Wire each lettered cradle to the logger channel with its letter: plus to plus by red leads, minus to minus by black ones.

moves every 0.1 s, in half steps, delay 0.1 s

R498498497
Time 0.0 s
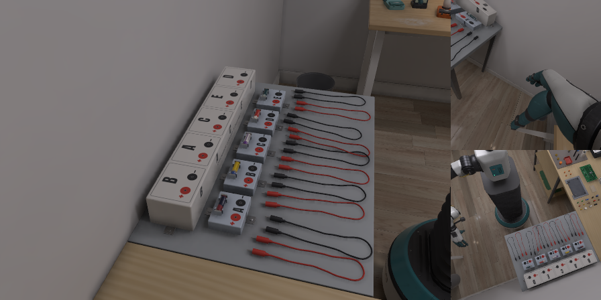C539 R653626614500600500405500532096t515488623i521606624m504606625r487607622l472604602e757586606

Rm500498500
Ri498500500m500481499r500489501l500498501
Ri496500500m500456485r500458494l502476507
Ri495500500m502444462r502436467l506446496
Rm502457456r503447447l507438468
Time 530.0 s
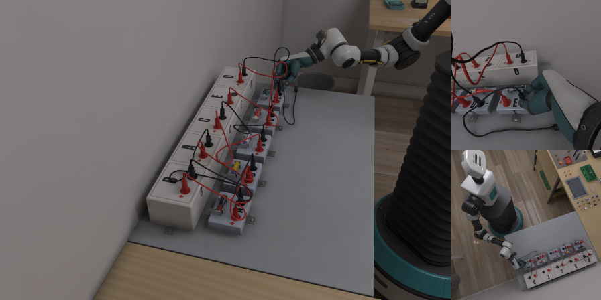C539 R542674551461569439413495550000t516535625i517557627m507545563r490543556l478542551e656665594

R498502504497466502500t502526489i504474488
R495500504498462501500i502474488
R494500502500462500500t502524490
R496502501500460500500
R497500500500476500500
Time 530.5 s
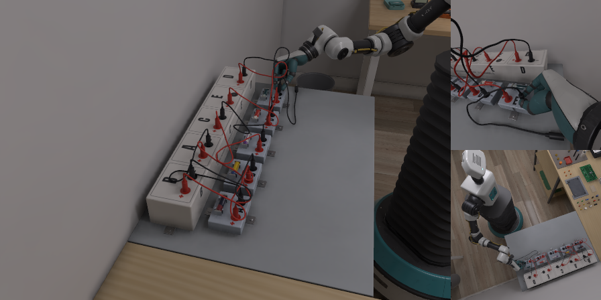C539 R542674551482568429402494519000t516536624i516557626m507545563r490543556l478542551e650656608

R503500498500508500500
R506500495500530500500
R511500495500538500500
R508500494500540500500
R508500494500540500500
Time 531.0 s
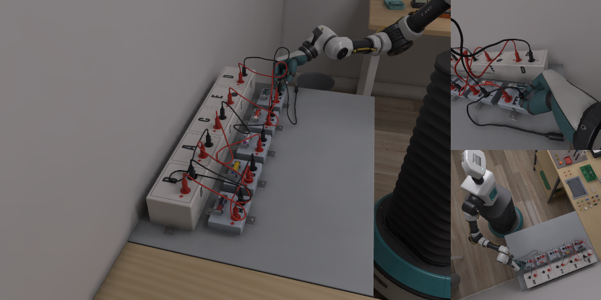C539 R542674551470567433407494535000t516536624i516557626m507545563r490543556l478542551e655662601

R506500495500532500500
R505500496502518499500
hold
hold
R497500500499486496500t502527488i505473488
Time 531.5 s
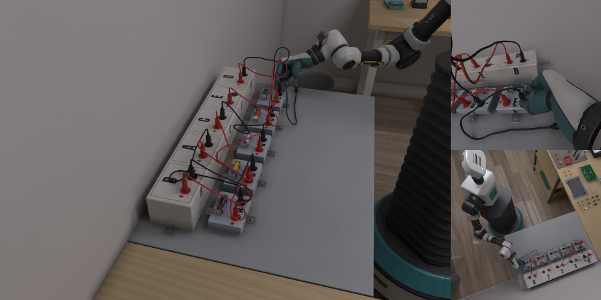C539 R542674551459568439415494552000t516536624i516557626m507545563r490543556l478542551e657666594

R496502501500470493500t502528488i505472487
R496502501500462493500
R497502502502460496500
R496502501502460499500
R496498501500466500500
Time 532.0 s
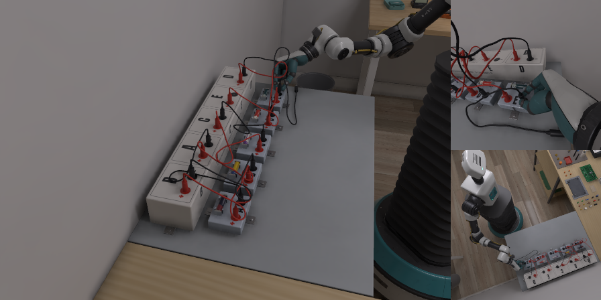C539 R542675551479569431403497526000t515536624i517557627m507545563r490543556l478542551e650657607

R500498500500492500500
R506498498500520500500
R508500494500536500500
R508500494500540500500
R508500494500540500500
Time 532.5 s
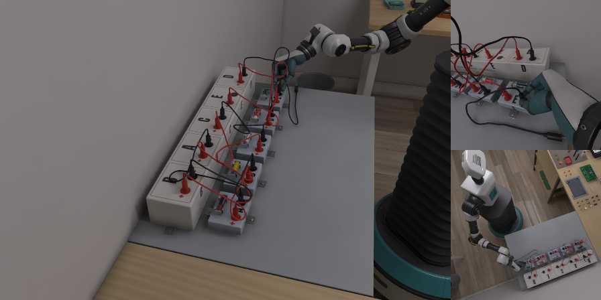C539 R542675551473569433406497535000t515537624i517557627m507545563r490543556l478542551e653661602

R506500495500538500500t504527487
R505498496500526500500
hold
hold
hold
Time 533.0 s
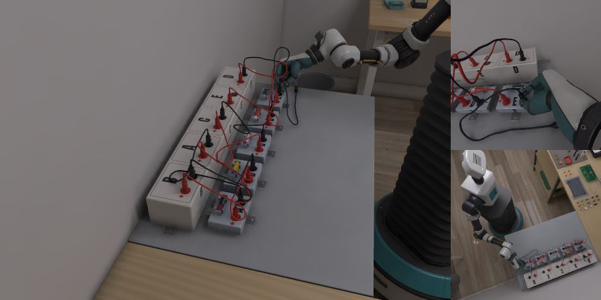C539 R542675551461569439414497552000t516537624i517557627m507545563r490543556l478542551e656666594

hold
hold
Rt502515495i502483494
Rt500501500i500498500
R503500498t500498500i500502500
Rt500496500i500504500
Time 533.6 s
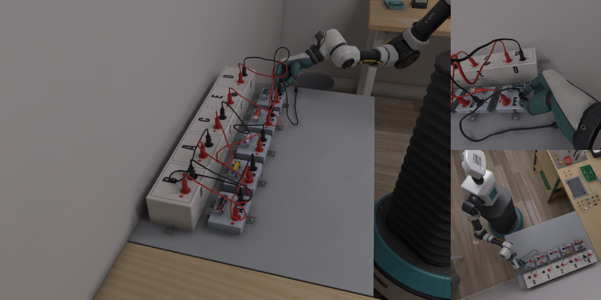C539 R542675551461569439414497552001t516536624i517559627m507545563r490543556l478542551e656666594

Rt500491500i499509499m500499502r500499502l500499501
Rt499491500i498509498m500500502l500498504
Rt499496500i498505498m500499507r500498506l501497504
Ri499500499r500499504l501499505
R502494499t500501500
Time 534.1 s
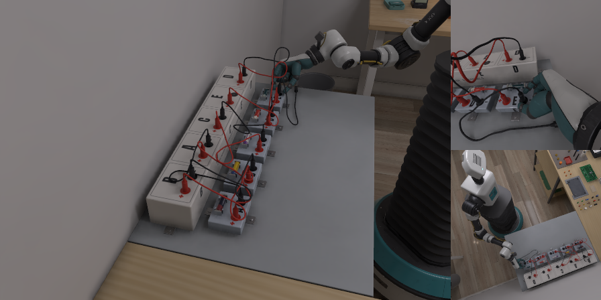C539 R542676551461569439414497552013t515528624i515568625m507544569r490541561l478539555e656666594

Rm500500502r500500502l500500503
R502492499m500500502r500500502
R502490499i500499500r500500502l500500502
R500482497m500500502r500500502
R499468496m499500502r500500502l501500501
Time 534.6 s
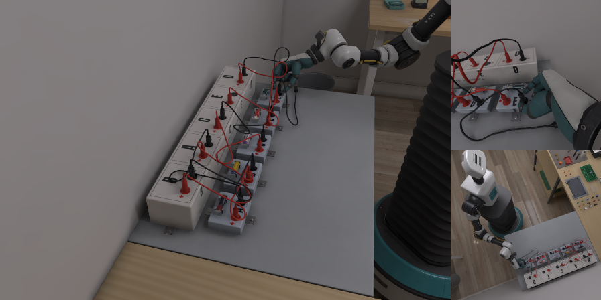C539 R542674551461569439414497552012t515528624i515566625m507544571r490541564l478539559e655665594

R499464496m499500502
R500476497m500500502
R500490497r500499501
Rm500500501
hold
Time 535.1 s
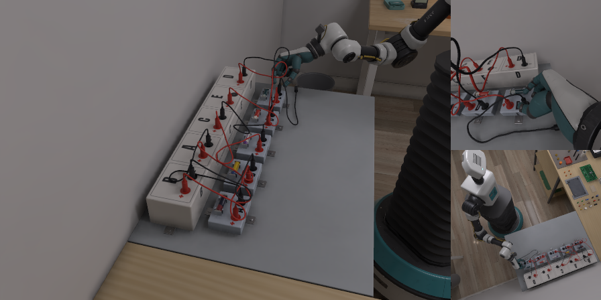C539 R542670550461569439414497552012t515528624i515566625m506543574r490540566l479539559e653665594

hold
hold
hold
R503498500
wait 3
R502498496t500504500i500496500
hold
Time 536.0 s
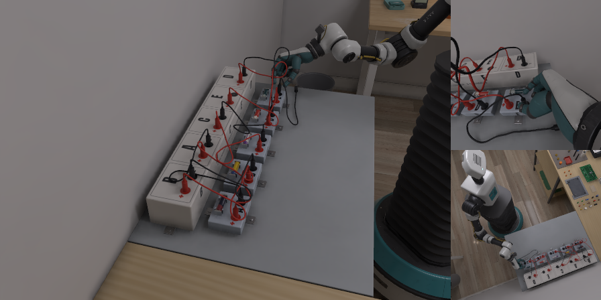C539 R542670550461569439414497552011t515528624i515565625m506543574r490540566l479539559e654665594

Rt500504500i500495500
Rt500504500i500495500
Ri500495500
Rt500503500i501495500
Rt500504500i501495500
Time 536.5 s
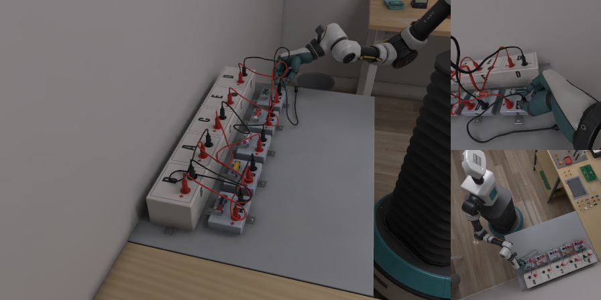C539 R542670550461569439414497552001t515535624i516557626m506543574r490540566l479539559e654665594

R502498499i501495500
R502502499t500504500i500498500
R502506499502498499500t500504499i500494498
R501512502502492499500t500507498i501492497m500500498r500501498l500500499
R500520503500486500500m500500497l500500498
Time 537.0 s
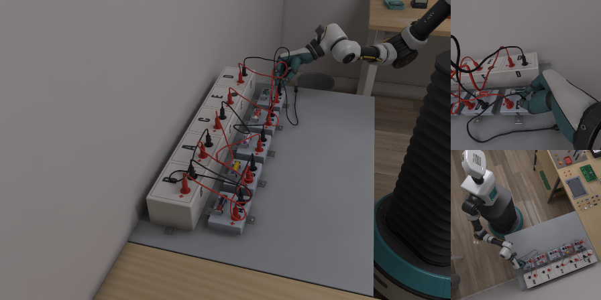C539 R542670550462569438413497550000t516536625i516555626m506543574r490540566l479539559e653664595

R501524504499480498500r500500497
R501526504500480497500i501494498m500500498r500500498
R503526500502502496500t498506498l500501499
R506526498502526496500
R506518495502526496500t498506498i500493497
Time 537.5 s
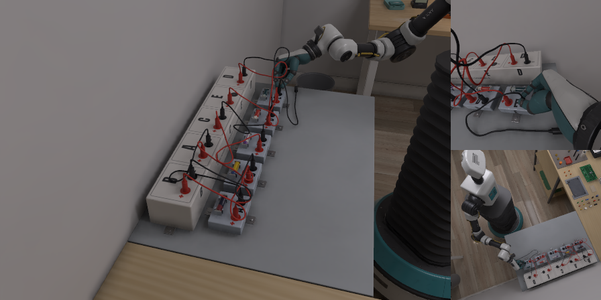C539 R542672551463568437412496547000t518537624i517555626m506543571r490541563l478540557e654664597

R505516496502512496500
hold
hold
R502506499t499503499i501493498
R503496500t500501500i501498500
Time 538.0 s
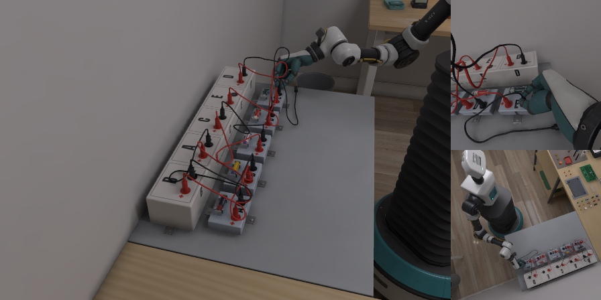C539 R542672551461569439414497552000t517537624i516556625m506543571r490541563l478540557e655665594

R507494507t500499500i500501500
R513492515t500497500i499503500
R523486528t500495500i499506500
R528474539t499492500i499510500m500500502r500500502l500500501
R530458545t499493500
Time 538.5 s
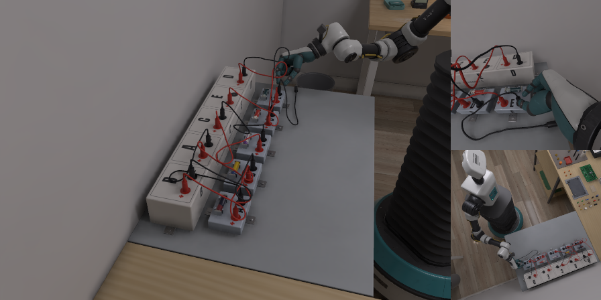C539 R546669558461569439415497552007t516531624i516563626m506543572r490541564l478540557e657661605

R529450541m500500502r500500502l500500502
R519464523m500500502r500500502
Rt499499500
Rl501499501
R499496496
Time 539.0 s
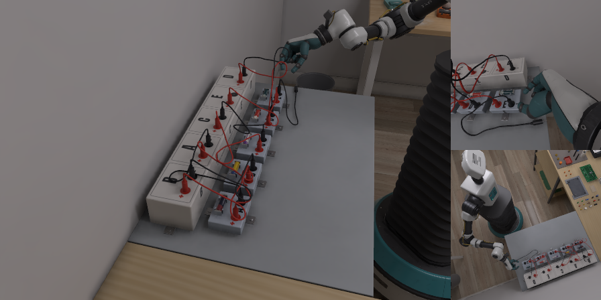C539 R549663562461569439414497552012t515528624i515566625m506543574r490540566l478540559e657650620

hold
R502496499506498498500
R504498499518496494500
R505496496533494488500
R508496494549490482500
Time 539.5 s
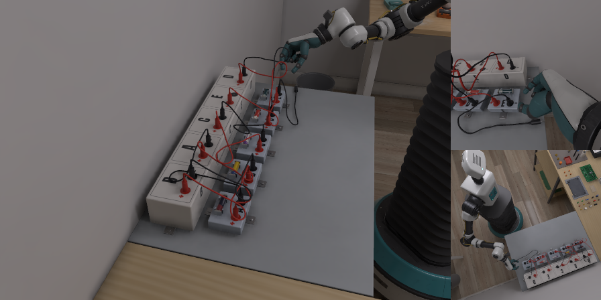C539 R550663563467580450413494548012t515528624i515566625m506543574r490540566l479539560e654652616

R510496493559488480500
R510498493564486479500
R509500491562488477500
R511502492562488477500
R511504492562488477500
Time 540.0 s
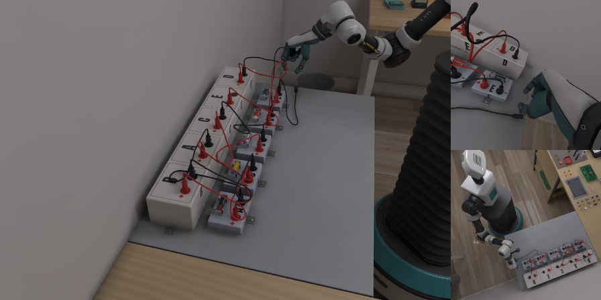C539 R553665563489599498406490533012t515528624i515566625m506543574r490540566l479539560e644664584

R513506493562486477500
R513508493564486479500
R513512493564486479500
R513520493564488479500
R513530493562488480500
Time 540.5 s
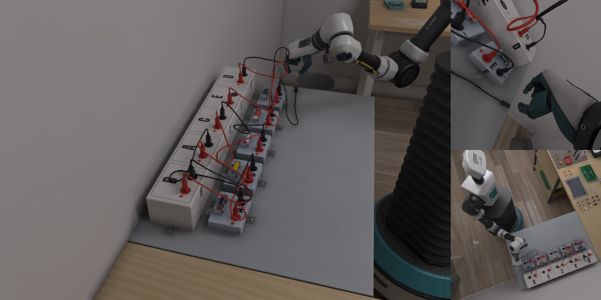C539 R556668563504589546402494518012t515528624i515566625m506543574r490540566l479539560e643665557

R512540496553488481500
R509544499538492488500
R507538500521496492500
R504524499
R502512499
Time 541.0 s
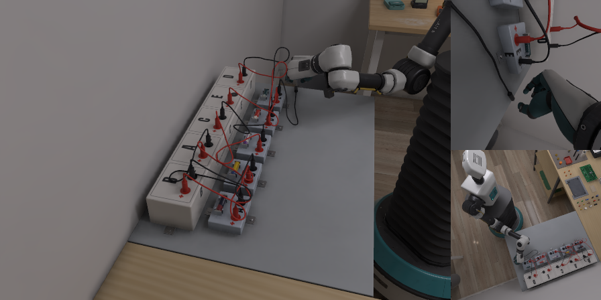C539 R558677564509571570401501512012t515528624i515566625m506543574r490540566l479539560e648667551

hold
hold
hold
R504508505501500502500
R505518506
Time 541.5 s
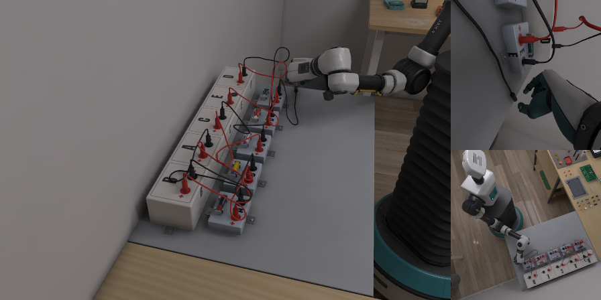C539 R558679564508570570401500512012t515528624i515566625m506543574r490540566l479539560e649667552

R505524506501500502500
R502520503500500503500
R503518500
R503514500
R503508498
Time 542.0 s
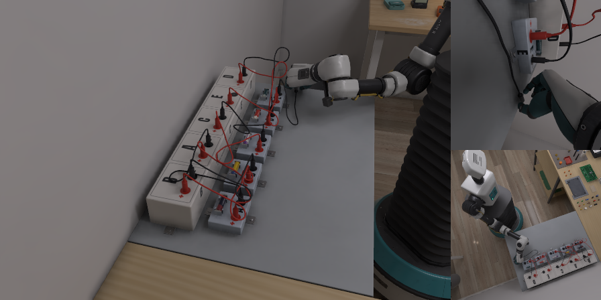C539 R558684565508571570401499512012t515528624i515566625m506543574r490540566l479539560e651668553

R502502499
hold
hold
Rt501504500i500495500
R502502499
hold
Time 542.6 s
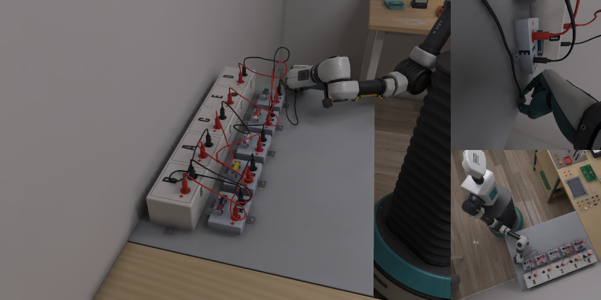C539 R558685565507571570401499512011t514528624i515565626m506543574r490540566l479539560e651668553

Rt501504500i501493499
hold
Rt501504500i501493499
Rt501504500i501494500
Rt501504500i501494500
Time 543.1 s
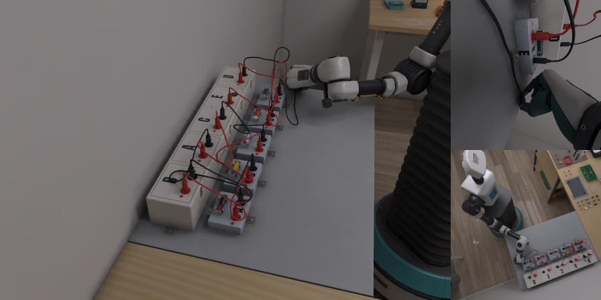C539 R558684565507570571401498511003t514534624i515561626m506543574r490540566l479539560e651668553

Rt501504500i501493499
R506504501t501502499
Rt501508497i502488496m500500498r500500498l500500499
Rt502514495i503482493m500500497r500500497l500500497
Rt502516494i504480492m500500497l501500497
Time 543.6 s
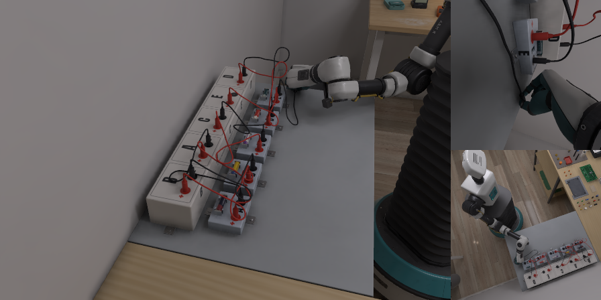C539 R558684565507571571401498511001t515536624i515559626m506544573r490540565l479539559e651668553

Rm500500497r500500497
Rm500500497r500500497l501501497
Rm500500497
Rm500500497r500500497
R505496496m500500497r500500497l500500498
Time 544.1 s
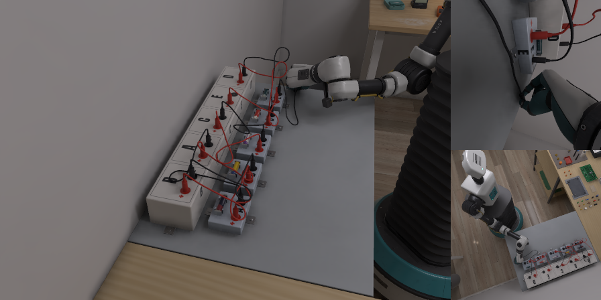C539 R558684565507570571401498512000t515537624i517558626m506544568r490540561l479540555e651668553

R505480496498500497500
R503456498494500499500m500500497r500501497l500500498
R502436499491500501500t502511497i500487495m500500497l500501498
R499424506481500501500t501506498i499491497
R494416512468500503500m500501499r499501499
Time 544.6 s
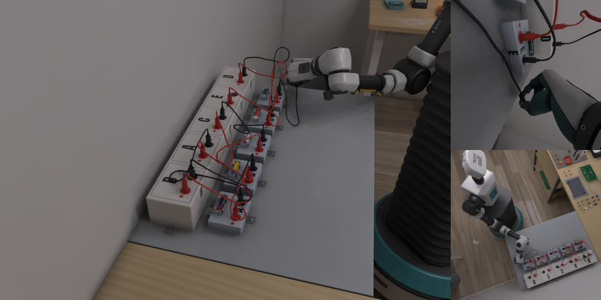C539 R558676565507574567401499511000t515536624i517558626m506544564r491541557l479540552e647667554

R486408518455500505500t502508498r499502499l500501500
R478402518445500505500t502511497i501490497
R470400517440498506500t502513496i502488496
R464408511439498507500t501514495i502486495m500500499
R457418506440498506500t502516494i503483493
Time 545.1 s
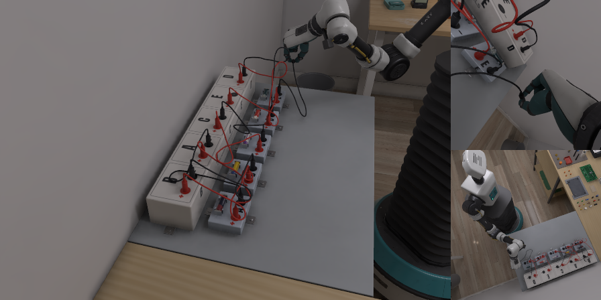C539 R552653568502596529401499511001t516535624i516558626m506545563r490543556l478542551e630657574

R447422501437498506500t502517494i503482493
R434428493436496507500
R426442482433496506500
R415454467433496506500
R411466451437496506500
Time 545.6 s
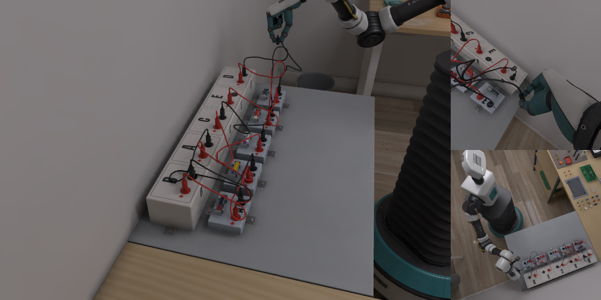C539 R533635563498595468400500508000t516536624i516557626m506545562r490543556l478542551e619639595

R413480437445496505500
R418494424454496504500
R429506418464496504500
R440514413474498504500
R449522416481498504500
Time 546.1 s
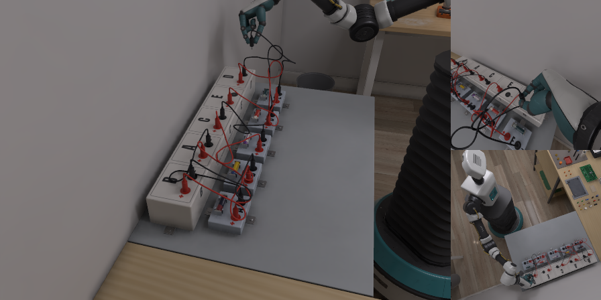C539 R512633544498576435400500504000t516536624i516557626m506545562r490543556l478542551e611633580

R460532420487498502500
R469542433491498501500
R478552449494498502500
R487556468495500504500
R494556482496500505500t501515495i503485495
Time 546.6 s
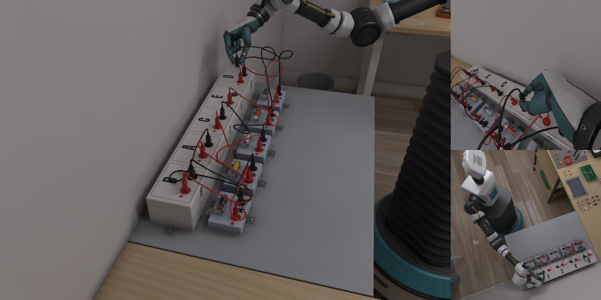C539 R505643530499571429400500501000t516536624i516557626m506545562r490543556l478542551e608631567

R499550491499500506500t500510497i502490497l500500499
R501542494t500508498i501492498
R502530496m500500501
R503520498t501508498i501490497l500500501
R504510499
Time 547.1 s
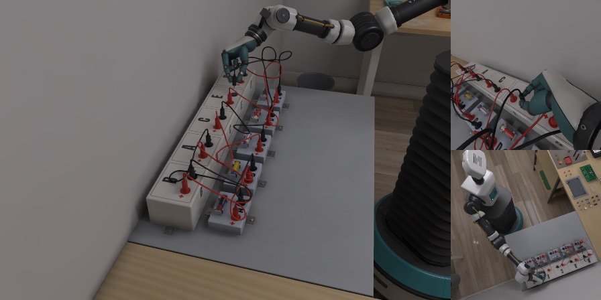C539 R503655528497570429400497501001t515535624i516558626m506545563r490543556l478542551e610634566

hold
hold
hold
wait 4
R504494499
hold
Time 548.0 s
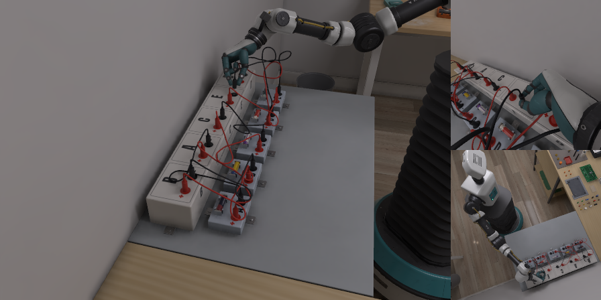C539 R504655528497570429400497502001t515535624i516557626m506545563r490543556l478542551e610635566

hold
R500504500
R498510501500502497500
R500512500
R502508499502500499500
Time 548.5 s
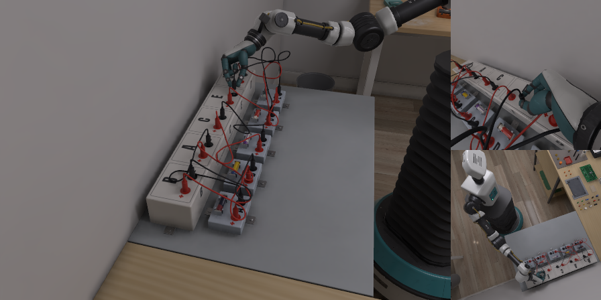C539 R503658528497570429400498502001t515535624i516557626m506545563r490543556l478542551e610634566

R502504499
R503500498
hold
R504498499
hold
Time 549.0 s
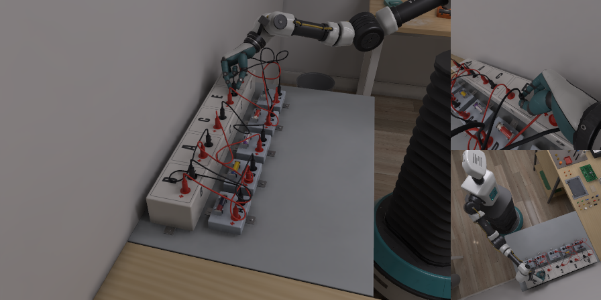C539 R503659528497571429400498502001t515535624i516557626m506545563r490543556l478542551e609634566

hold
R502500499497492502500t501511497i502488496l501500500
R500502500495482504500t501512496i502487495
R498502501497478502500
R500502500498482501500m500500499
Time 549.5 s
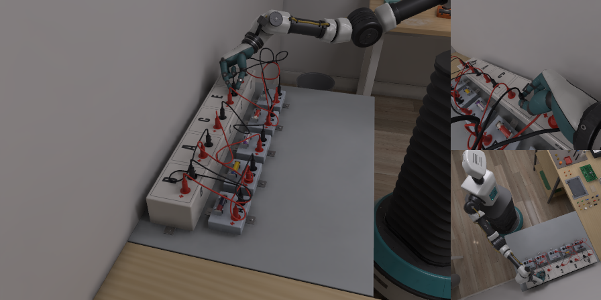C539 R502659528504569428400497492001t516535624i516557626m506545563r490543556l478542551e606627566

R504500499500496500500
R509500499503512500500t500515496i503485495
R509502499503520500500t500517494i503483493
R508502497500520500500t500520493i503481492
R505502496500506500500t501522492i504478491
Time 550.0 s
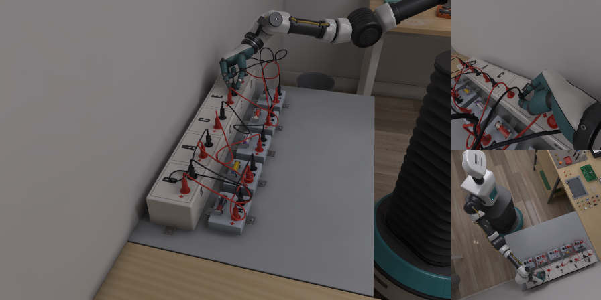C539 R503660528498569428400497500000t517535624i516556626m506545562r490543556l478542551e609632566

R503502498500492500500t501524490i504476489
R504502499500498500500t501525490i505475489
R506502498500510500500
R508500497500512500500i504475488
hold
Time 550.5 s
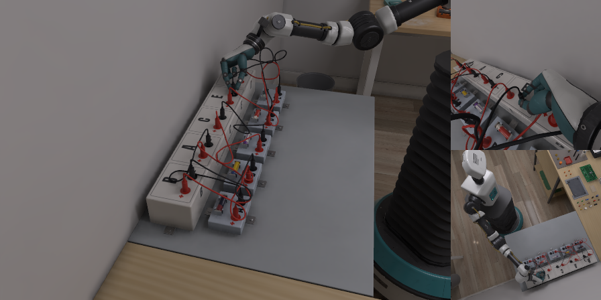C539 R503660528496569428400496502000t517536624i516556626m506545562r490543556l478542551e610634566

hold
hold
R504502499498492504500t502527489i505473487
R503504500496482508500t502527488
R500504503496478508500
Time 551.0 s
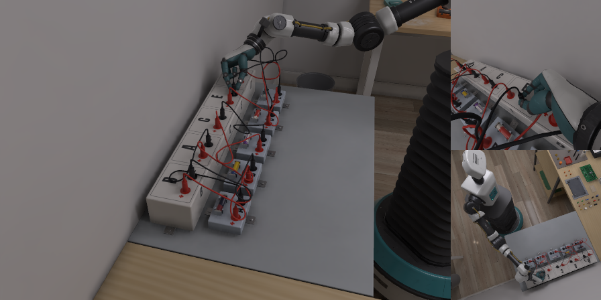C539 R503660529498568427400494496000t517536624i516556626m506545562r490543556l478542551e609632567

R500504500498480504500
R503502498500496500500
R508502497502512499500
R510502497500520500500
R509502499500520500500
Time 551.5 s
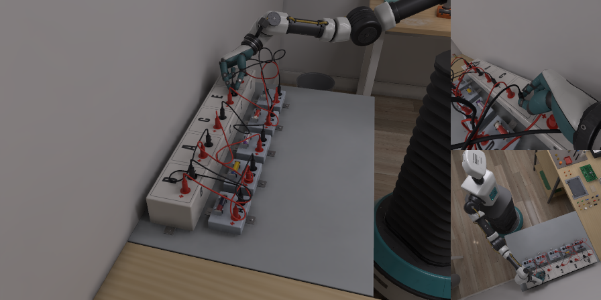C539 R503660529498567426400492496000t518536624i516556626m506545562r490543556l478542551e609633568

R505502496500506500500
R502502496500492500500
R503504498500498500500
R506504498500510500500
R508502497500512500500
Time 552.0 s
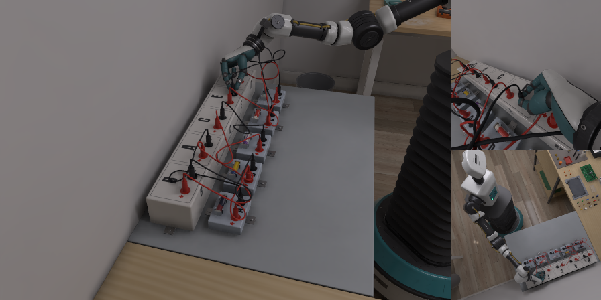C539 R503661529495567426400492500000t518536624i516556626m506545562r490543556l478542551e610635568

hold
hold
hold
Rt500524490i505475488m500500501
R502500499t499511496i502488495m500498503r500498504l501498502
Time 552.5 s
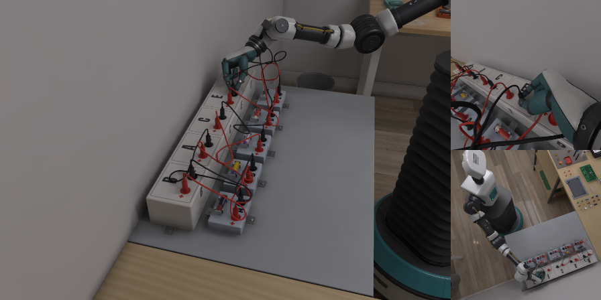C539 R503661529493567426400492502000t518536624i516556626m506545562r490543556l478542551e611637568

R502498499t498497500i500503499m500499507r500497508l501498506
Rt497492500i499509499m500499510r500498506l501498507
R503494500t497492500i499510500
R504486499t497493500r500500502l500499503
R506470495t498495500i499503500m500500502r500500502l500500502
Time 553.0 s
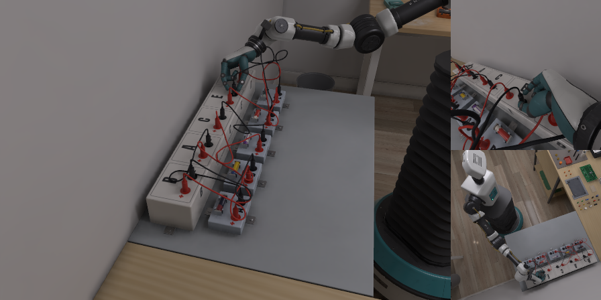C539 R503660529493567426400492502012t515527624i515566625m507543573r490540564l479539559e611636568

R509462491t499498500r500500502
R507470493t501501500i500499500r500500502
Rt501502500
R503494498
hold
hold
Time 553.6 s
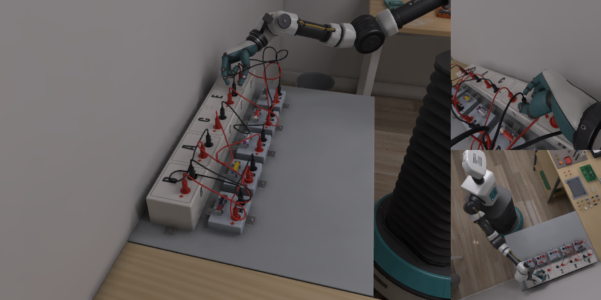C539 R503655528493567426400492502012t515528624i515565625m507543574r490540566l479539560e611637568

Rt500504500i500495500
R504498502
Rt500504500i500495500
Rt500504500i501495500
Rt500504500i501495500
Rt500504500i501495500
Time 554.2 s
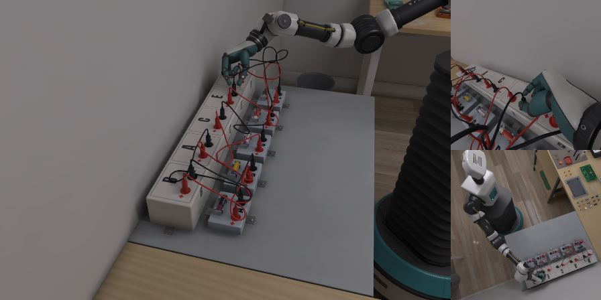C539 R503656528493567426400492502002t515533624i516558626m507543574r490540566l479539560e611637568

Rt500504500i500495500
Rt500500499i500497500
R503500498t500508497i501491496m500501499r500500499l500500499
R505506496t501515494i503485493m500500497r500500497l501500497
R505510496500496500500t502518494i503484493
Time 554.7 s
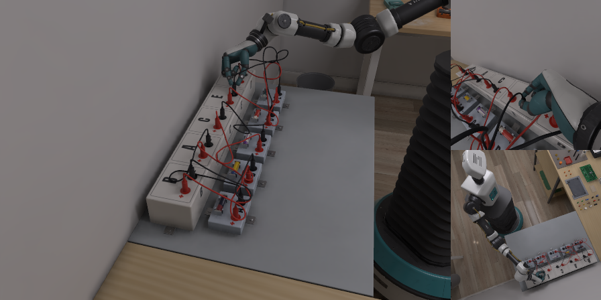C539 R503656528493567426400492502000t515535624i516554625m507543573r490540566l478539559e612637568

R503516498502490499500t501515496i502487495m500500497r500500497
R500522500502486499500t500508498i501493497m500500497r500500497l500500498
R503524500500488497500t499505499i501495498m500500497l500500498
R506524501500502497500m500500498r500501499
R509524499502514499500m500501500
